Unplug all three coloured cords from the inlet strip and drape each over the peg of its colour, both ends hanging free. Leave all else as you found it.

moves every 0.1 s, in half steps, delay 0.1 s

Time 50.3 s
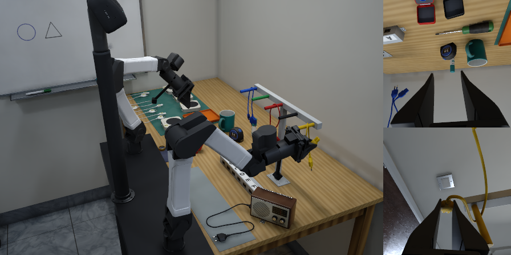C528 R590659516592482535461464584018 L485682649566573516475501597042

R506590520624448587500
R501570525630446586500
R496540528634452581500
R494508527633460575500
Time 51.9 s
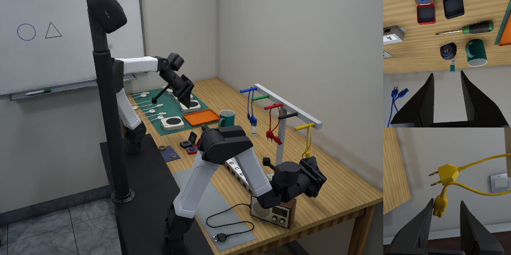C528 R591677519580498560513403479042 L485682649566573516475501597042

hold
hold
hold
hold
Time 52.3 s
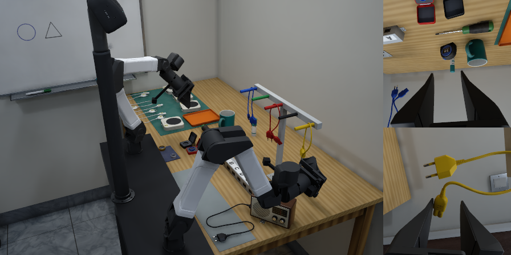C528 R591677519580497560513403479042 L485682649566573516475501597042

R503496497
R497496495
R490498492
R478498487
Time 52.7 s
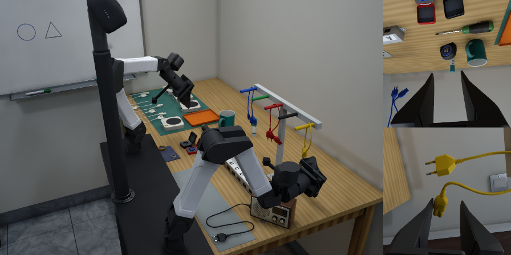C528 R591677519580497560512403479042 L485682649566573516475501597042

R464500480500498498500
R448502474494496499500
R433492471477492491500
R421476468455486480500
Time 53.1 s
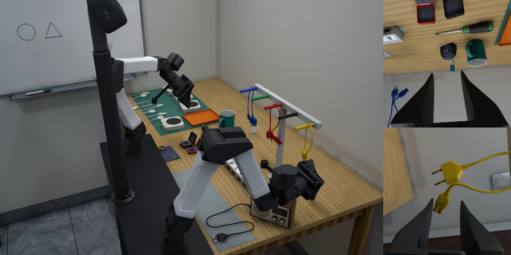C528 R588680517580500559515403479042 L485682649566573516475501597042

R409474465427480469500
R398492463403474466500
R389520463386472470500
R381552463374470476500
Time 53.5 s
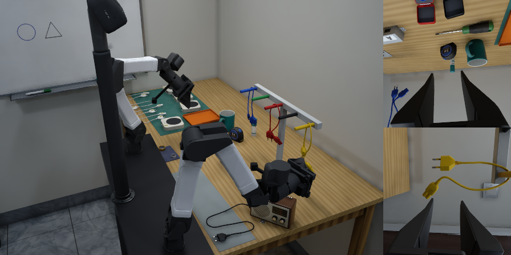C528 R578673512579502562502400501042 L485682649566573516475501597042

R378574460367470483500
R379588457364472486500
R389584455362472486500
R404572452361474481500
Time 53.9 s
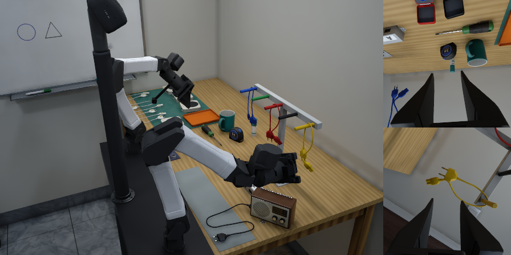C528 R564672508575522562481416552042 L485682649566573516475501597042

R420554454362474477500
R436542447368478475500
R453532444386484477500
R468524442408490482500
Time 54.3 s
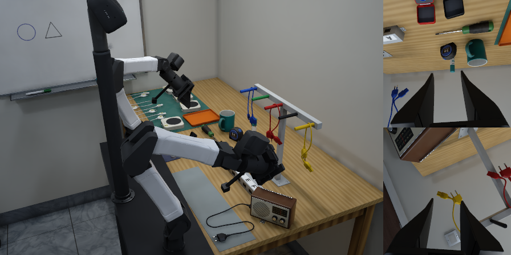C528 R552679506572546552464460584042 L485682649566573516475501597042

R483512449433496487500
hold
hold
hold
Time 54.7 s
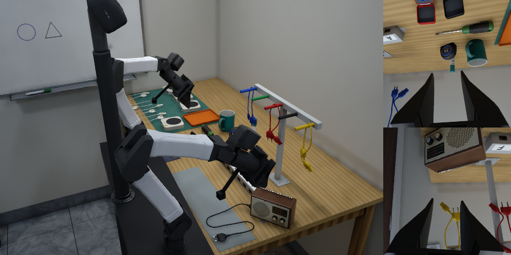C528 R547684501572558538458493590042 L485682649566573516475501597042

hold
hold
hold
hold
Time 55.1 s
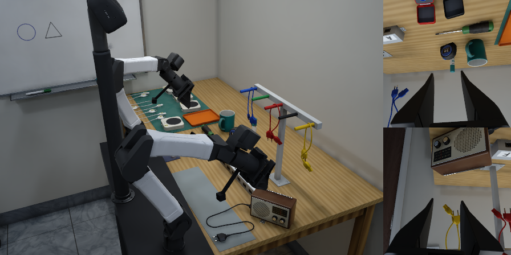C528 R547685499573559535459497591042 L485682649566573516475501597042

R502476498497500493500
hold
hold
R502476498
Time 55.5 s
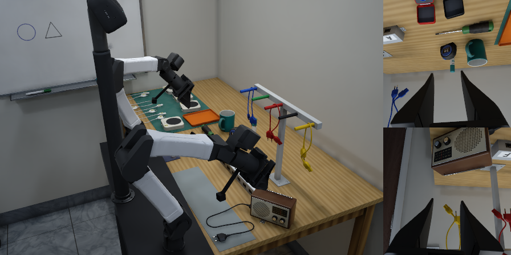C528 R547685499573559534459498591042 L485682649566573516475501597042

hold
hold
hold
hold
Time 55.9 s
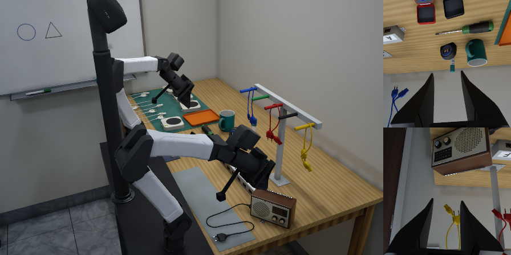C528 R547685499573559534459498591042 L485682649566573516475501597042

hold
hold
hold
hold
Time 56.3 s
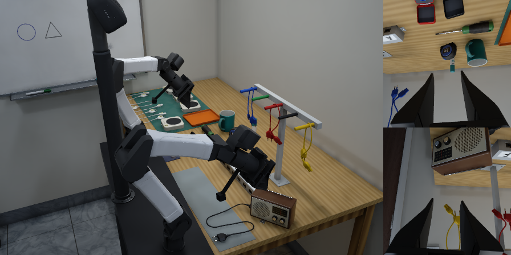C528 R547685499573559534459498591042 L485682649566573516475501597042

hold
hold
hold
hold
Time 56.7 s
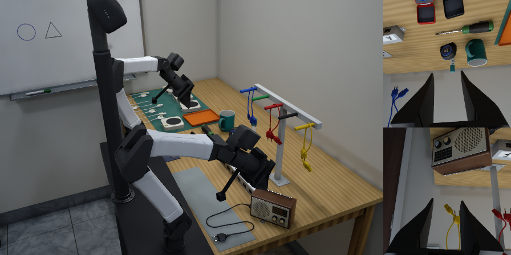C528 R547685499573559534459498591042 L485682649566573516475501597042

done
